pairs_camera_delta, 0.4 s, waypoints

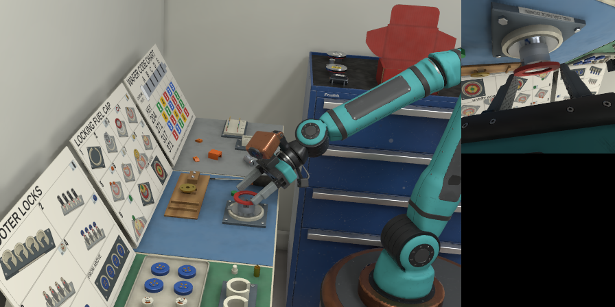R 47 104 1624, -75 65 -12, 45 39 -80, 69. Camera 1627, 5 -91 -41

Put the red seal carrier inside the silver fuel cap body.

position x=+0 y=+8 z=+2 rotation rx=+0.3 ry=-0.1 rz=+0.0 grip=-11
